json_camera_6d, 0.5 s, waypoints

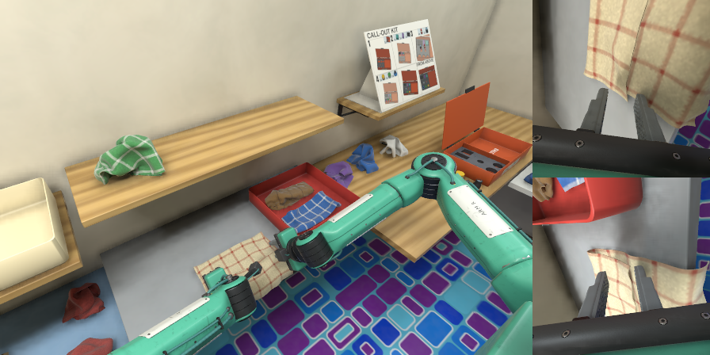R 31 221 910, -42 21 88, 42 91 -2, 32. L -148 304 806, -41 23 88, 43 90 -3, 33. Base. Camera 1605, -1 -79 -61
{"right": {"position": [0.031, 0.221, 0.910], "rotation": [0.804, -0.362, 0.472, 0.421, 0.907, -0.020], "gripper": 0.032}, "left": {"position": [-0.148, 0.304, 0.806], "rotation": [0.802, -0.368, 0.470, 0.434, 0.900, -0.034], "gripper": 0.033}, "base": [0.000, 0.000, 0.000]}

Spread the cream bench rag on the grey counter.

{"right": {"position": [0.063, 0.246, 0.875], "rotation": [0.805, -0.363, 0.470, 0.421, 0.907, -0.021], "gripper": 0.032}, "left": {"position": [-0.116, 0.330, 0.771], "rotation": [0.803, -0.370, 0.467, 0.434, 0.901, -0.033], "gripper": 0.032}, "base": [0.000, 0.000, 0.000]}
